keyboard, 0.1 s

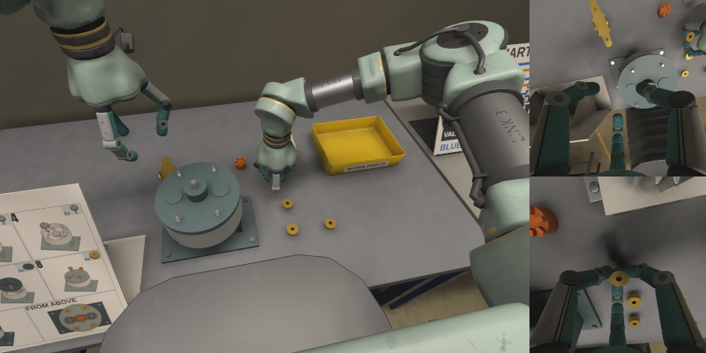R 27 546 409, 0 100 0, 87 0 -50, 20, tips 0 -17 145, 16 11 146, -16 9 145. L -215 305 322, 0 100 0, 87 0 49, 60, tips 0 38 147, 33 -19 147, -33 -19 147. Camera 574, 0 79 61, 100 0 0

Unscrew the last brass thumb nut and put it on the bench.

R> d1 f1 x15 L> d16 f7 s7 q2
